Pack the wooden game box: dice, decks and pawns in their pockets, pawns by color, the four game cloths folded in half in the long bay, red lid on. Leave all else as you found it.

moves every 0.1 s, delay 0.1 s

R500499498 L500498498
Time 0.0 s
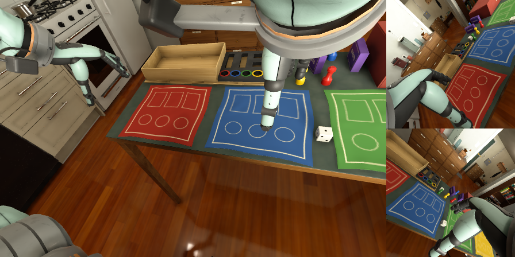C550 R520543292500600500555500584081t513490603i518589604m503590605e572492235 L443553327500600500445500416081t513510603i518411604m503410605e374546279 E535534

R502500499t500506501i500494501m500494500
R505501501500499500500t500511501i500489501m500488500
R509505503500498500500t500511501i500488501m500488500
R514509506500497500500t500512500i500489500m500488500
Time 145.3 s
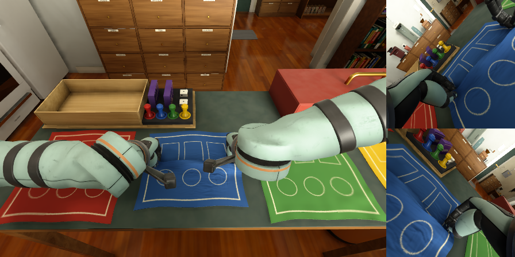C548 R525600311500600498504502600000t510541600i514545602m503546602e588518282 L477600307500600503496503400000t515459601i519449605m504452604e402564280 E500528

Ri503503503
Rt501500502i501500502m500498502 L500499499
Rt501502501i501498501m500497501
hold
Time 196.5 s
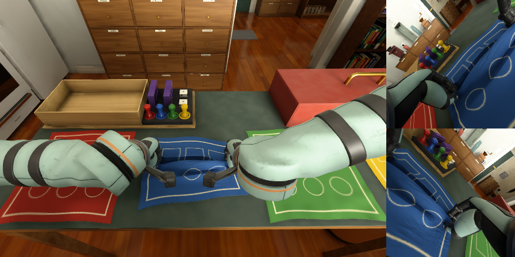C548 R524600306500600501504499600002t515537602i519550604m504552604e588518282 L477600307500600502496502400000t514462602i519453604m504455603e401564280 E500528

R499502499 Lt504476486m500507496
Ri495484493 L498503499i499520490
R499501499m500489496
hold
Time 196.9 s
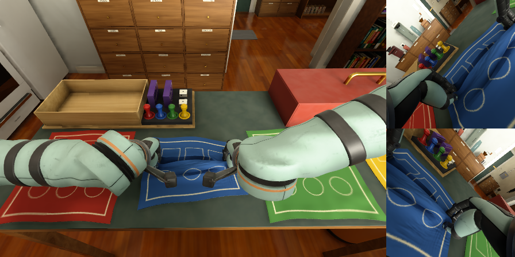C548 R524600306500600501504499600001t515537602i522549604m504552604e587518282 L477600307500600502496502400000t513463602i517454604m503455603e401564280 E500528

Ri496483492 Lm501507497
hold
Ri499482492
hold
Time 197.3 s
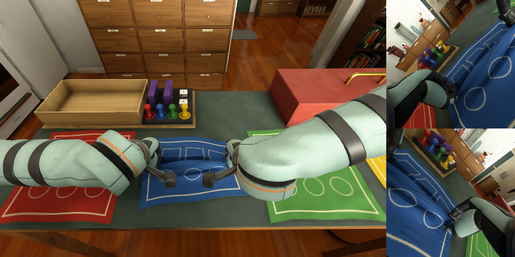C548 R524600306500600501503499600001t511537602i515549604m504551604e587518282 L477600307501600502496502400000t514463602i519454604m503456603e401564280 E500528

L499502499m501507496
R501500500t506524487 L499501499
R501498500 L500499499t503475486
R501495499m500490496 L500495498
R501492499 L500491498
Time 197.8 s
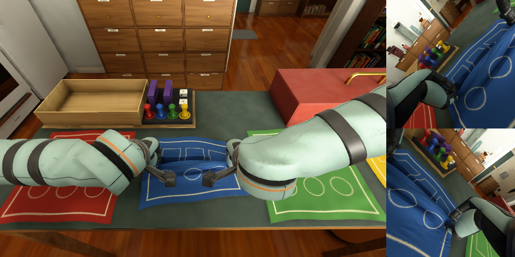C548 R524600305500600501503499600001t511536602i514549604m504550604e587518282 L477600307500600501496501400000t514463602i519454604m502456603e401563280 E500528

R501489499i503481492 L500487499500499500500
R501488499500499500500 L500486498
R500488500t506525486 L500486498
R500489500i502481491m500490495 L500486499
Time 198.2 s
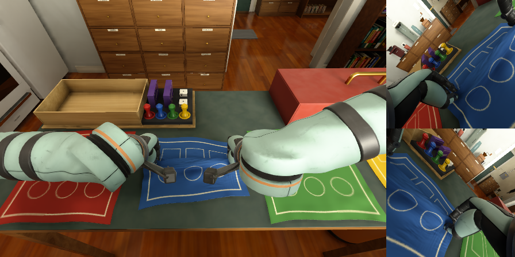C548 R524596305500600501503499600001t511536602i514549604m503550605e589515280 L477595306500600501497501400000t514462602i519453605m502456603e402559280 E500528

R500488500 L500486500
R500488500500499500500 L500486499500499501500
R500488500 L500486499
R500488500 L501486499499499500500
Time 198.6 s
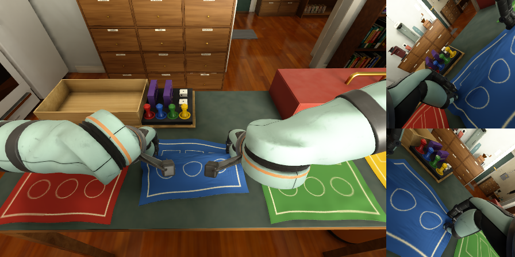C548 R524591306500600500502500600000t512536602i519549605m503550605e590513278 L477590306500600501498501400000t514462602i519453605m502456603e402554281 E500528

R500488500m501489495 L501485499
R500488500 L500486498
R501488499500499500500 L500486498
R500488499t505526486 L500486499
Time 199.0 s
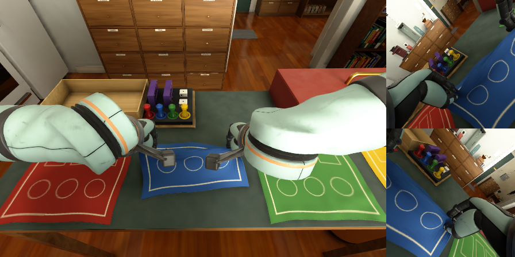C548 R524586306500600500502500600000t512536602i520548605m502550605e591510276 L477584306500600500499500400000t514462602i519453605m502456603e402549282 E500528

R500489500 L500486499500499500500
R500489500 L500486499
R500488500i497481491 L500486499
R500487500500499500500 L500486499e502494500
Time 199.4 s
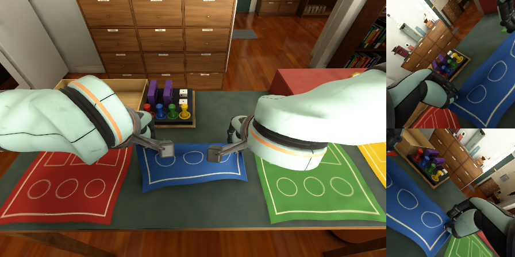C548 R524582306500600500501500600000t512536602i520549605m502550605e592508274 L477578306500600500500500400000t514462602i519453605m502456603e402544282 E500528

R501488499 L500486499e503496501
R501489499 L501486499499499500500e503495501
R500489500 L500487499
R500490500 L500488499
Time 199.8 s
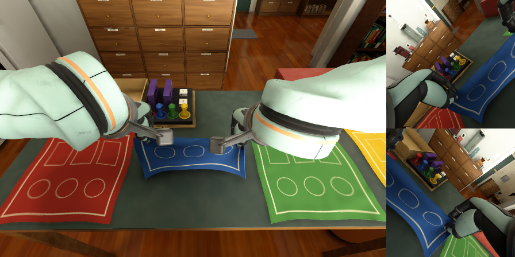C548 R524577306500600500500500600000t510537602i516549605m502550605e594506272 L477573306500600499500499400000t514462602i519453605m502456603e403540282 E500528

R500494499 L500493498
R500496500 L500495499
hold
R501498499
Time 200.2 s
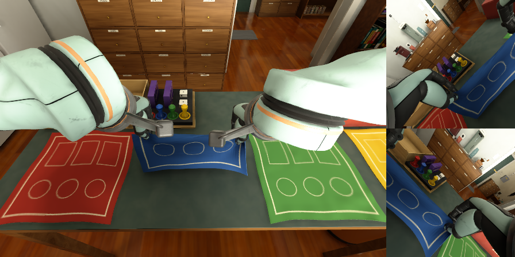C548 R524575307500600500500500600000t510537602i516549605m502550605e594505271 L477570306500600499500499400000t514462602i519453605m502456603e403538282 E500528

hold
hold
hold
hold
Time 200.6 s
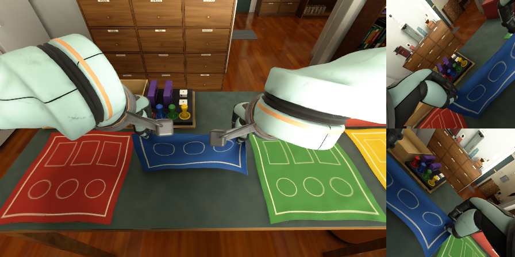C548 R524574307500600500500500600000t510537602i516549605m502550605e594505271 L477570306500600499500499400000t514462602i519453605m502456603e403538282 E500528

hold
hold
hold
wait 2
B500505500
